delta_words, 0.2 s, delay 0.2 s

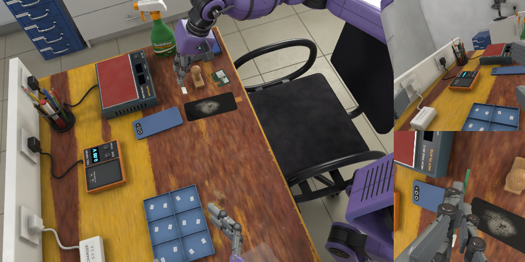R -159 807 720, -42 90 -8, 87 43 24, 3. L -121 689 199, -66 7 75, 75 5 66, 128. Camera 935, -12 84 53, 99 14 0

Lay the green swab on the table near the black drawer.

R right 20 up 5 near 73 tipnear 8 ccw 1 tipleft 15 close 3 L left 9 up 4 near 27 tipaway 0
